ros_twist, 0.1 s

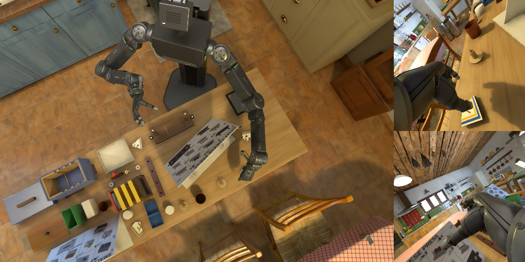R 490 -23 1200, 37 92 -11, 90 -32 29, 81, tips 13 -10 103, 18 89 104, 3 90 105, -11 90 102, -24 88 86. L 614 512 912, 0 0 -100, -99 15 0, 39, tips 12 -4 104, 13 -74 106, 5 -37 62, -8 -34 56, -18 -33 50. Base. Camera 667 259 2203, -17 -5 -98, -28 96 0

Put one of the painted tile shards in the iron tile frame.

right_twist: {linear: {x: 0.000, y: 0.000, z: 0.000}, angular: {x: 0.00, y: 0.00, z: 0.00}}
right_gripper: {position: 0.081}
right_thumb: {thumb_x: 0.000, thumb_y: 0.000, thumb_z: 0.000}
right_index: {index_x: 0.000, index_y: 0.000, index_z: 0.000}
right_middle: {middle_x: 0.000, middle_y: 0.000, middle_z: 0.000}
right_ring: {ring_x: 0.000, ring_y: 0.000, ring_z: 0.000}
right_little: {little_x: 0.000, little_y: 0.000, little_z: 0.000}
left_twist: {linear: {x: -0.059, y: 0.071, z: -0.040}, angular: {x: 0.00, y: 0.00, z: 0.00}}
left_gripper: {position: 0.039}
left_thumb: {thumb_x: 0.000, thumb_y: 0.000, thumb_z: 0.000}
left_index: {index_x: 0.000, index_y: 0.000, index_z: 0.000}
left_middle: {middle_x: 0.000, middle_y: 0.000, middle_z: 0.000}
left_ring: {ring_x: 0.000, ring_y: 0.000, ring_z: 0.000}
left_little: {little_x: 0.000, little_y: 0.000, little_z: 0.000}
cmd_vel: {linear: {x: 0.000, y: 0.000}, angular: {z: 0.00}}
